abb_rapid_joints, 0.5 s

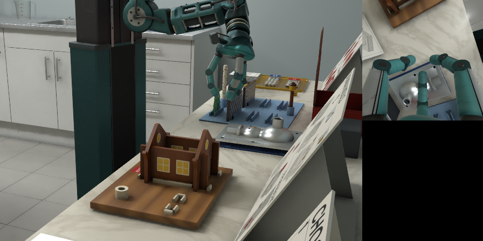R joints -22 -16 120 -52 -88 -127, 315 -46 961, -2 -33 -94, -75 63 -20, 31, tips 0 -24 152, 21 12 152, -21 12 152. Torso joints 840. Base. Camera 858 -1068 1234, -53 80 -29, 83 56 2
MoveAbsJ [-21.8,-16.2,119.7,-51.7,-87.5,-127.5], vmax, fine, tool0;
g_MoveTo 31.3;
Set_thumb [0.0,-23.9,152.1];
Set_index [20.7,12.0,152.4];
Set_middle [-20.7,12.0,152.4];
Set_torso [840.3];
Set_base [0.0,0.0,0.0];

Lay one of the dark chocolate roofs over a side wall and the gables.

MoveAbsJ [-48.6,-16.1,119.8,-46.7,-96.1,-119.6], vmax, fine, tool0;
g_MoveTo 31.4;
Set_thumb [0.0,-24.0,152.1];
Set_index [20.9,11.9,152.4];
Set_middle [-20.9,11.9,152.3];
